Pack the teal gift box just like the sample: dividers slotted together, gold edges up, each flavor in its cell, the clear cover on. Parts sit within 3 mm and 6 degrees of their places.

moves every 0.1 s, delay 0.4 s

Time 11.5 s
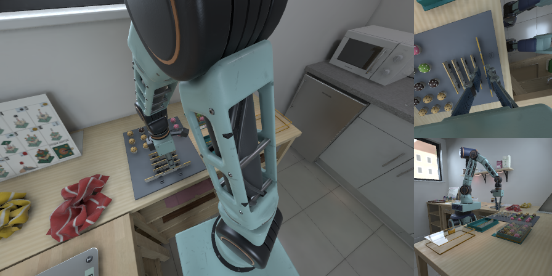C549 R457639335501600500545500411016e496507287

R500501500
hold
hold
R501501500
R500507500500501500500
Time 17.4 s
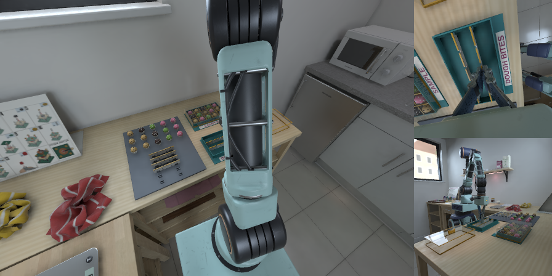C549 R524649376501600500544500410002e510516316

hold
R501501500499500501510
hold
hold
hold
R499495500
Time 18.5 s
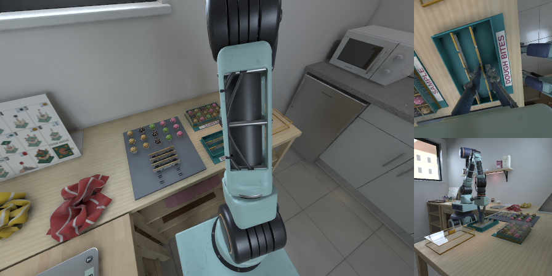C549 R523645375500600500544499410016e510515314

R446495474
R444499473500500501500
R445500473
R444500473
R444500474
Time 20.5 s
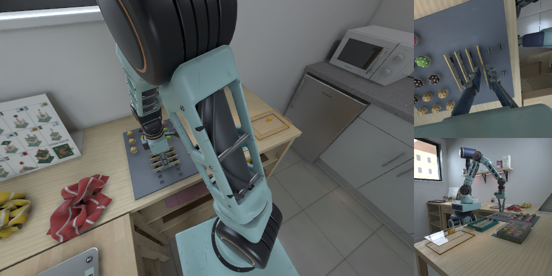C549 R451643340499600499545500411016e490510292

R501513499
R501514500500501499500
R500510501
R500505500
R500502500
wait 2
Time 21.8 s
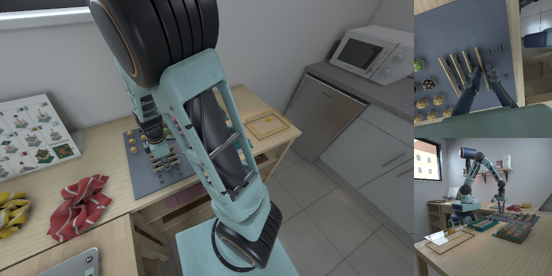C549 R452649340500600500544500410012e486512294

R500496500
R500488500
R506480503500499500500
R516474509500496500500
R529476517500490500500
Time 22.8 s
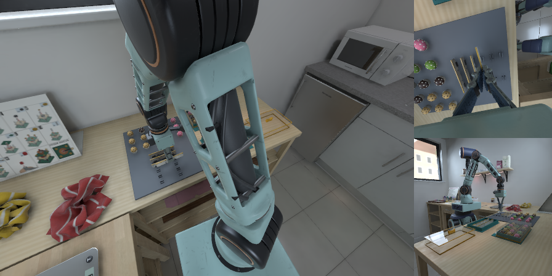C549 R461637346500600500554500416002e497507292

R548500527500472500500
R549500528500473499500
R548500527500473499500
R547500527501472499500
R548500527501472499500
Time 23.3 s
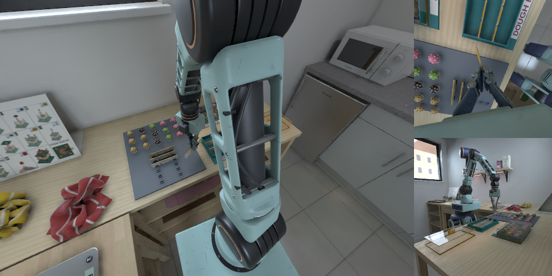C549 R487637360500600500588500453002e506508298

R548500527500473499500
R548501527500473500500
R546503526500474500500
R540506522500476499500
R528510516500482499500
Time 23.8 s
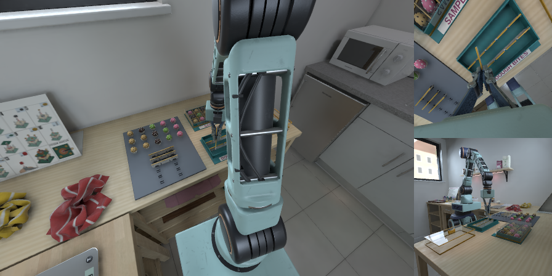C549 R514637375500600500600500503002e514511309

R516511510501489499500
R506509504501495500500
R501506500
R499504500
R499502500
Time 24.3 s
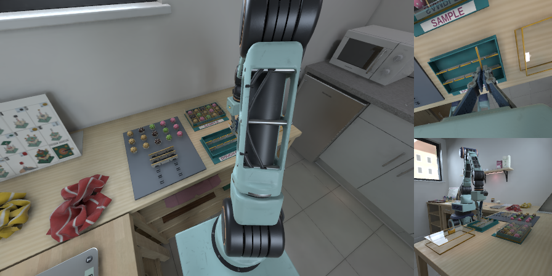C549 R535641387500600499590500544002e523517319

hold
hold
hold
R500502500
R500504499500501500500
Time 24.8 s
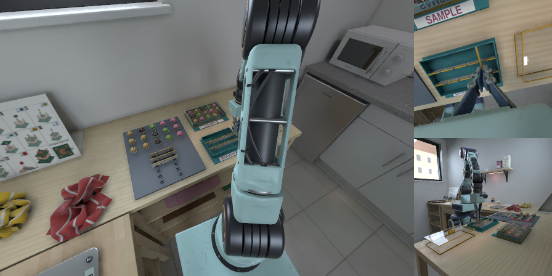C549 R536643387500600500589500545002e523517320

R500505499
R500505499
R500505500
R500505500
R500505500
R500505500
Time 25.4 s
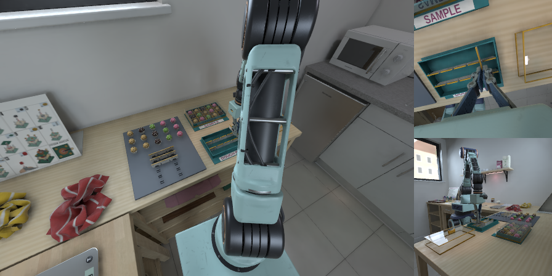C549 R536644387500600500590500544002e523518320

R500505500
R500505499
R500505499
R500505500
R500505500
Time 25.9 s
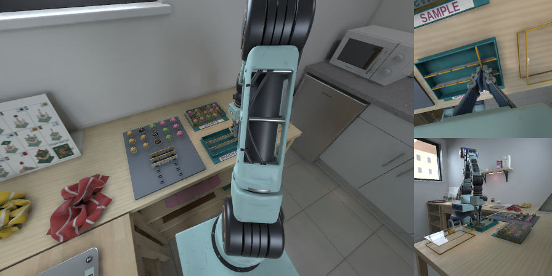C549 R536647387500600500590500544002e524519322

R500505500
R500504500
R500503500500500499500
R500500500500500500500
hold
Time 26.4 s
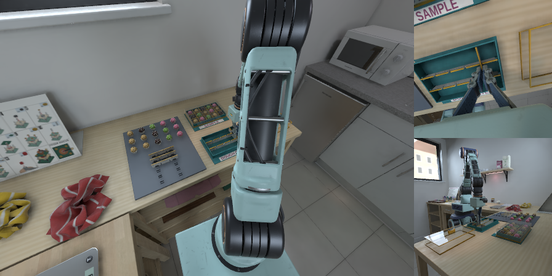C549 R536650387500600500590500544002e524520323

hold
hold
hold
hold
R500500500500500499510
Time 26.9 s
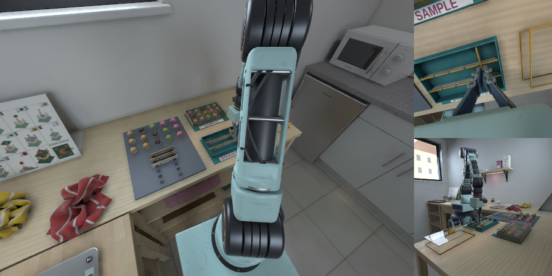C549 R536650387500600500590500544002e524520323

hold
hold
hold
hold
R500492500
R499482500
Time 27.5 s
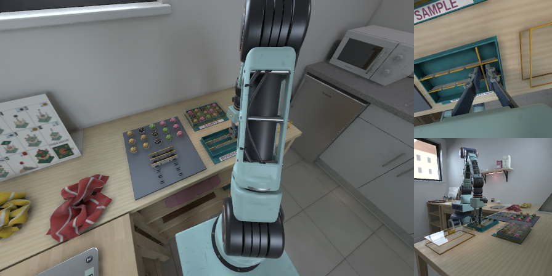C549 R536650387500600500590499544016e523520323

R489474495500502500500
R476472489500506500500
R463479483500514500500
R454489479500521500500
R451496478500525500500
R451499478500527501500
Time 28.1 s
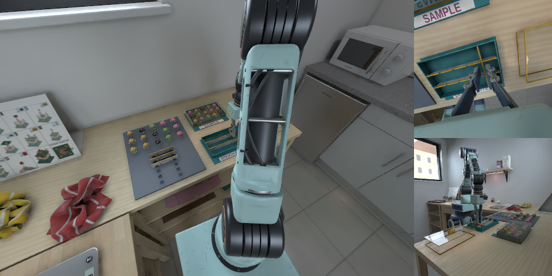C549 R532642385500600500591499542016e520515316

R450500477500527501500
R451500477500527501500
R450500477500527501500
R451500478499527501500
R451500478499527501500
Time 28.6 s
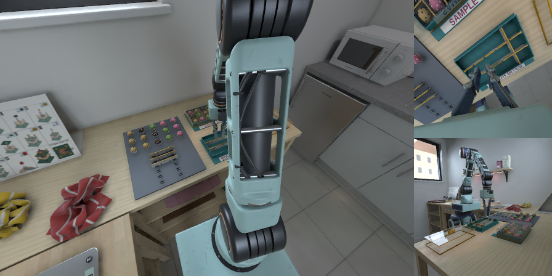C549 R507637374501600501600499500016e510510305

R450500478500527501500
R451500478500527501500
R452501478500527501500
R451502478500527501500
R453504479500525501500
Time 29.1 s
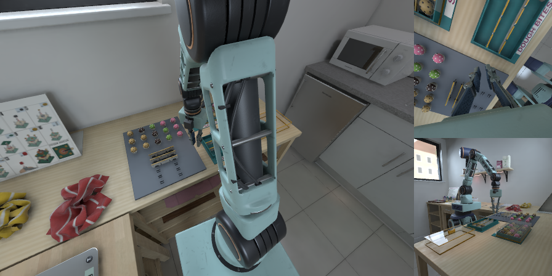C549 R479637361501600500587499451016e500509298

R462507483500521501500
R476510489500515501500
R488511494499509501500
R496508499
R499505501
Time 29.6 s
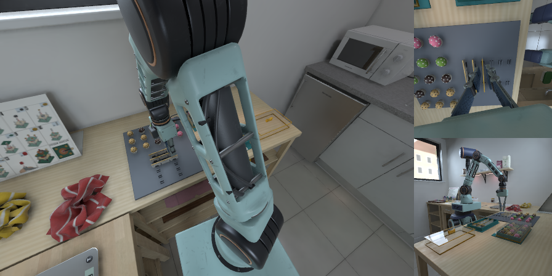C549 R453638349501600500555500416016e489511294

R500503500
hold
R501501500
hold
R500500500
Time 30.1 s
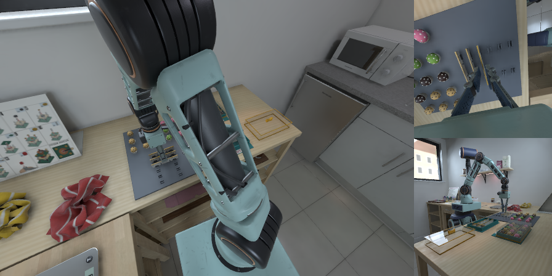C549 R448643347500600499545499411016e485513295

hold
hold
R501507500501501500500
R502514500
R501514500
R500510500
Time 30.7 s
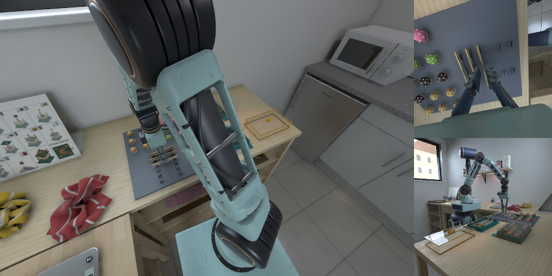C549 R448643347500600499545499411016e486513295

R500506500
hold
hold
hold
R500500500501500500484
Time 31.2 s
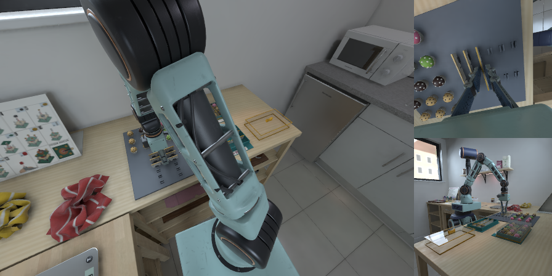C549 R448649347500600500544500410016e483515297

hold
hold
hold
hold
hold
R500495500
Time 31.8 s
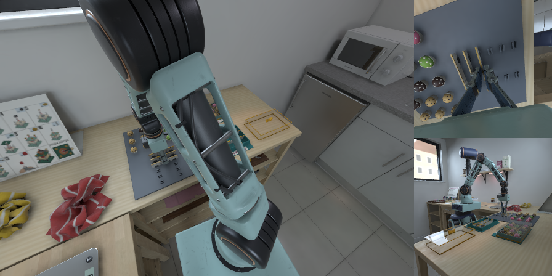C549 R448649347500600501544501410002e483515297

R500488500
R505481503500499500500
R515474507499498500500
R526476512499492499500
R536485516500482499500
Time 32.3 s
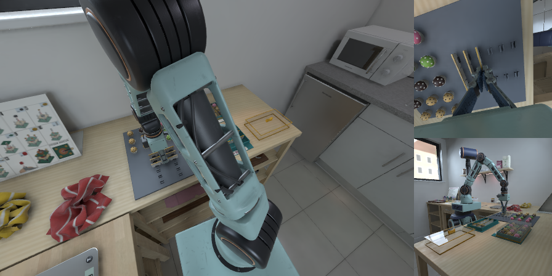C549 R449645347500600501544501410002e484513296

R542493519500475499500
R545497520500473500500
R545500520500473499500
R544500520500473499500
R544500520500473499500
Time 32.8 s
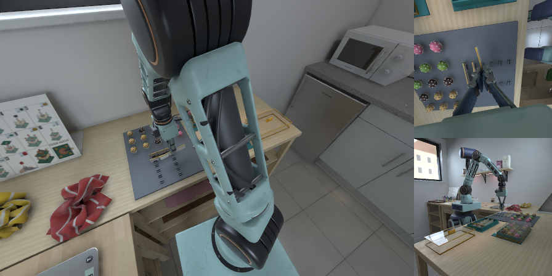C549 R467636355500600501569500427002e495509295

R545500520500473499500
R545500520500473499500
R544500520500473499500
R544500520500472499500
R544501520500472499500
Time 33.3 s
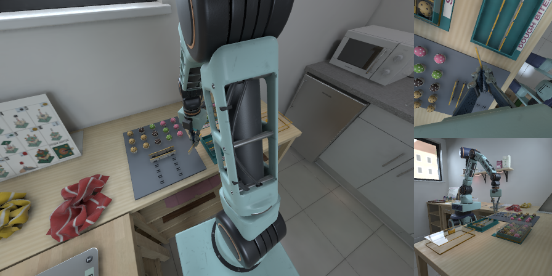C549 R491636366500600500595501470002e505509300

R544502520500473499500
R544502520500474499500
R538505517500476499500
R527510513500481500500
R516511508500487500500
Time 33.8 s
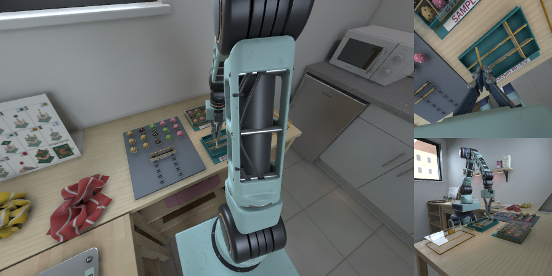C549 R513637377500600500599500516002e514511308

R507509503
R501506500
R499504499
R500502500
R500501500
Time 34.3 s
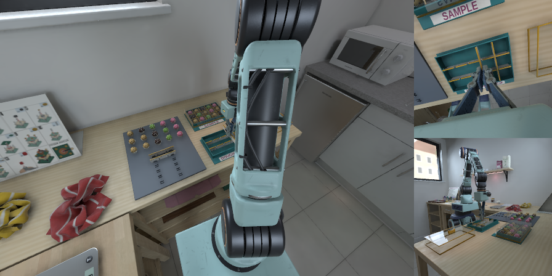C549 R527641383499600500590501544002e520515315

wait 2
R500501500
R500504500
R499505500501500499500
R499505500
R500505500
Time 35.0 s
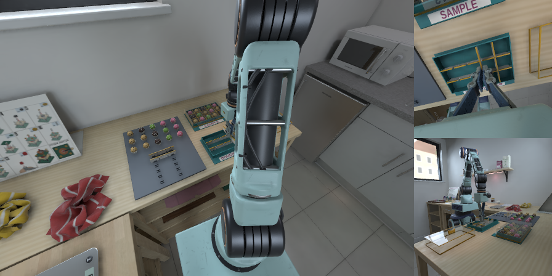C549 R526642383500600500590500544002e520515316

R501506500
R500505500
R500505500
R500506500
R500506500
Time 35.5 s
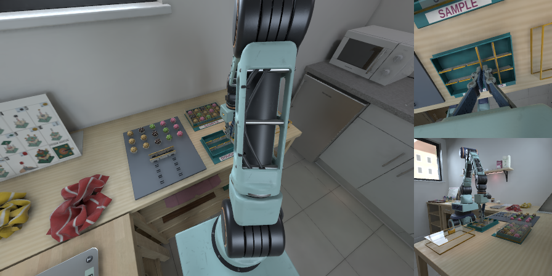C549 R526645383501600501590499544002e519516317

R500505500
R500505500
R500505500
R500505500
R500504499
